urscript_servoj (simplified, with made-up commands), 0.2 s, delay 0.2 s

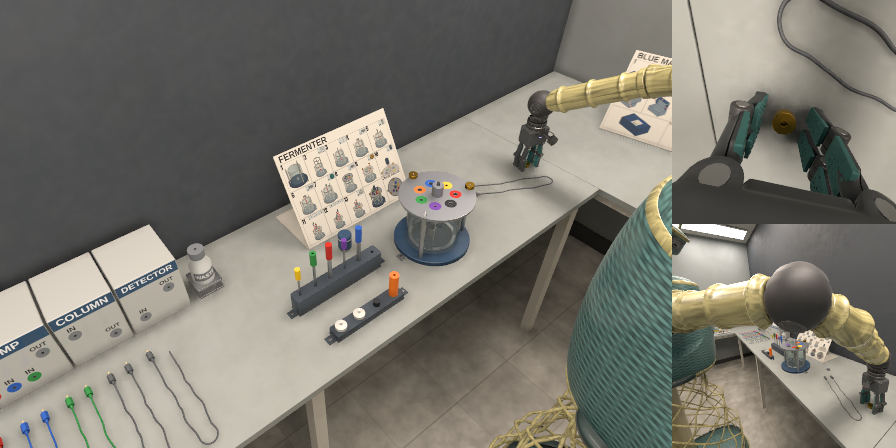R joints 100 59 47 75 -75 -59 23, 772 -623 21, -1 0 -100, 23 97 0, 48. Torso joints 724. Base. Camera -34 775 1112, 60 -42 -68, -59 -80 -3
servoj([1.7367, 1.0351, 0.8268, 1.3084, -1.3027, -1.0271, 0.3997])
rq_move(145)
set_torso([0.724])
set_base([0.000, 0.000, 0.0000])

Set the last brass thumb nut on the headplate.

servoj([1.7362, 1.0337, 0.8277, 1.3057, -1.2997, -1.0282, 0.3972])
rq_move(254)
set_base([0.000, 0.000, 0.0003])
